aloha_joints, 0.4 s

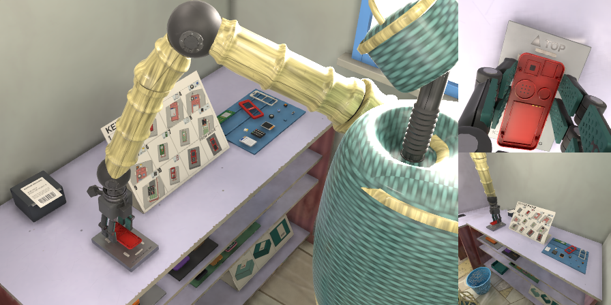R joints 122 -12 8 97 -10 -18 43, 765 -57 69, 11 -3 -99, -32 -95 -1, 49. Torso joints 742. Camera 111 826 1264, 26 -71 -65, -94 -34 1
[2.122, -0.213, 0.131, 1.696, -0.174, -0.315, 0.742, 0.44, 0.742]

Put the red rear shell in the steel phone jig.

[2.115, -0.215, 0.129, 1.693, -0.175, -0.309, 0.742, 0.41, 0.742]
